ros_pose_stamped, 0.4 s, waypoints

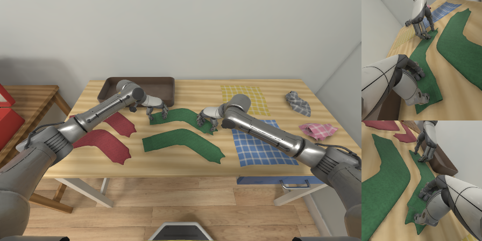R 615 -131 837, 0 1 -100, 61 79 1, 45, tips 14 20 134, 25 81 135, 6 81 135, -11 80 131. L 679 124 837, 0 0 -100, -29 96 0, 45, tips 13 -20 134, 25 -81 135, 7 -80 135, -11 -80 131. Base. Head 0 50. Camera 131 0 1467, 64 0 -77, 0 -100 0
right_pose: {position: {x: 0.6155, y: -0.1312, z: 0.8367}, orientation: {x: 0.322, y: 0.947, z: 0.003, w: 0.001}}
right_gripper: {position: 0.0447}
right_thumb: {thumb_x: 0.0136, thumb_y: 0.0199, thumb_z: 0.1338}
right_index: {index_x: 0.0247, index_y: 0.0807, index_z: 0.1355}
right_middle: {middle_x: 0.0064, middle_y: 0.0809, middle_z: 0.1348}
right_ring: {ring_x: -0.0112, ring_y: 0.0803, ring_z: 0.1314}
left_pose: {position: {x: 0.6786, y: 0.1241, z: 0.8369}, orientation: {x: -0.145, y: 0.989, z: -0.002, w: 0.000}}
left_gripper: {position: 0.0447}
left_thumb: {thumb_x: 0.0135, thumb_y: -0.0195, thumb_z: 0.1339}
left_index: {index_x: 0.0253, index_y: -0.0808, index_z: 0.1354}
left_middle: {middle_x: 0.0066, middle_y: -0.0800, middle_z: 0.1352}
left_ring: {ring_x: -0.0111, ring_y: -0.0804, ring_z: 0.1313}
base: {forward: 0.0000, left: 0.0000, turn_left: 0.000}
head: {pan: 0.002, tilt: 0.874}

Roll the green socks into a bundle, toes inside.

right_pose: {position: {x: 0.6182, y: -0.1271, z: 0.8338}, orientation: {x: 0.322, y: 0.947, z: 0.000, w: 0.000}}
right_gripper: {position: 0.0331}
right_thumb: {thumb_x: 0.0149, thumb_y: 0.0253, thumb_z: 0.1348}
right_index: {index_x: 0.0247, index_y: 0.0729, index_z: 0.1354}
right_middle: {middle_x: 0.0064, middle_y: 0.0742, middle_z: 0.1357}
right_ring: {ring_x: -0.0112, ring_y: 0.0721, ring_z: 0.1314}
left_pose: {position: {x: 0.6802, y: 0.1193, z: 0.8332}, orientation: {x: -0.145, y: 0.989, z: 0.001, w: 0.000}}
left_gripper: {position: 0.0318}
left_thumb: {thumb_x: 0.0146, thumb_y: -0.0244, thumb_z: 0.1339}
left_index: {index_x: 0.0253, index_y: -0.0728, index_z: 0.1354}
left_middle: {middle_x: 0.0066, middle_y: -0.0719, middle_z: 0.1351}
left_ring: {ring_x: -0.0111, ring_y: -0.0721, ring_z: 0.1313}
base: {forward: -0.0001, left: 0.0000, turn_left: -0.001}
